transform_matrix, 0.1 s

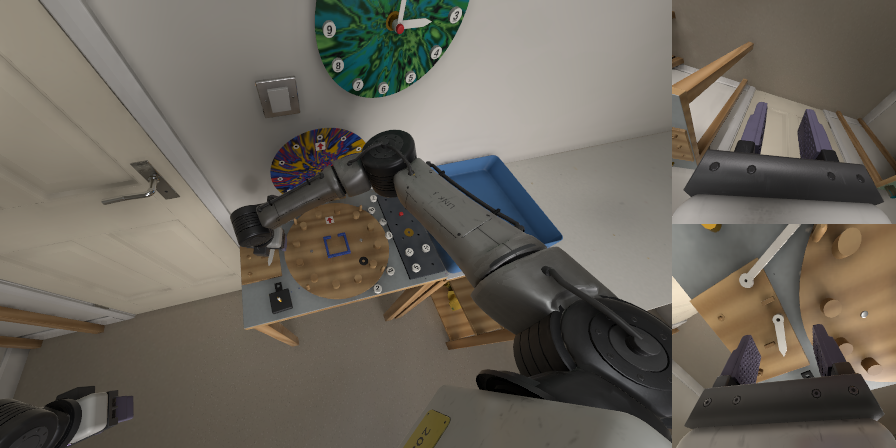R 563 -122 58, 16 -16 -97, -71 -70 -1, 66. L 441 310 122, 0 -1 -100, 34 94 0, 40. Base. Head -43 59. Camera 209 -46 693, 37 -35 -86, -69 -73 0
right matrix: 0.682 -0.712 0.164 0.563 -0.694 -0.702 -0.160 -0.122 0.229 -0.005 -0.973 0.058; gripper: 0.066
left matrix: -0.940 0.342 0.004 0.441 0.342 0.940 -0.005 0.310 -0.005 -0.004 -1.000 0.122; gripper: 0.040
base: 0.000 0.000 0.000
head: -0.758 1.038

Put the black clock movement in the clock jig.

right matrix: 0.764 -0.635 0.116 0.522 -0.628 -0.772 -0.099 -0.098 0.152 0.002 -0.988 0.066
left matrix: -0.940 0.342 0.003 0.441 0.342 0.940 -0.005 0.311 -0.004 -0.003 -1.000 0.122
head: -0.759 1.037
